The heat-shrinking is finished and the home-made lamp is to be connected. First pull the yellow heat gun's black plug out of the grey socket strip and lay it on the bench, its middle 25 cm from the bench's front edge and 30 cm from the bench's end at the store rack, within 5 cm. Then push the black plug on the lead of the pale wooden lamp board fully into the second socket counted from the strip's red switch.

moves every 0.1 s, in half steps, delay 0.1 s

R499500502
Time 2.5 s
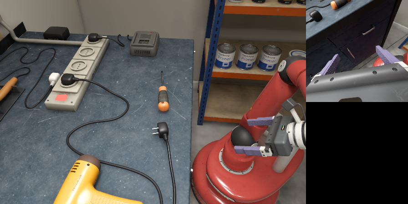C545 R564644358429556543553503584110e620629417

R499496502
R499484502e498484499
R499468502e498468499
R499456502e498458499
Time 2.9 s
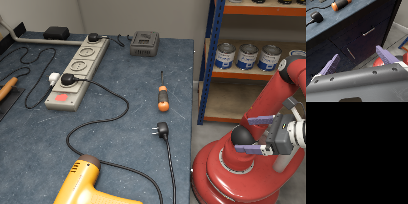C545 R564641358429556543553503584110e620626417

R499448502e497458496
R497450501e497458496
R497456501e498458499
R499460502e498458499
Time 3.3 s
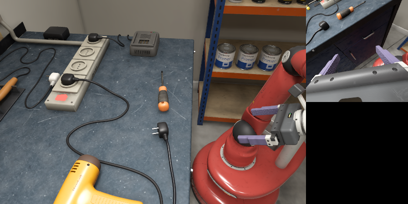C545 R564632358429556543554503584110e620620416

R499460502e498458499
R499458502e498458499
R499458502e500458500
R499458502e501458498
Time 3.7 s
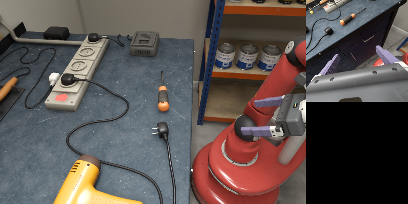C545 R564622358429556543553503584110e620609416

R499458502e499458497
R498464499e500458500
R497474501e502460501
R499488502
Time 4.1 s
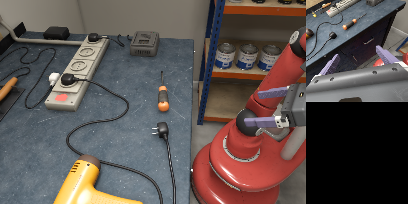C545 R563615358429556543553503584110e620600416

hold
hold
hold
hold
R482496508492508502460
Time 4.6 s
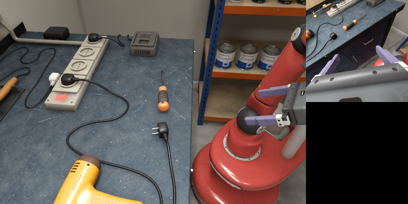C545 R564614358429556543553503584110e620599417

R463494514481514506460
R444492519473522508460
R435490524466526511467
R424490527463532514500
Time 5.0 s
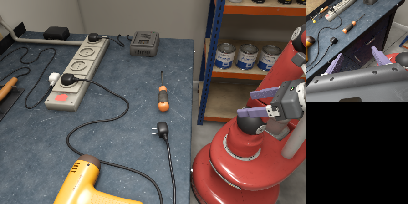C545 R557613360431558543561515578078e620599416

R418488528460534515500
R414490528457534515500
R413490530457534515500
R416490529457534515500
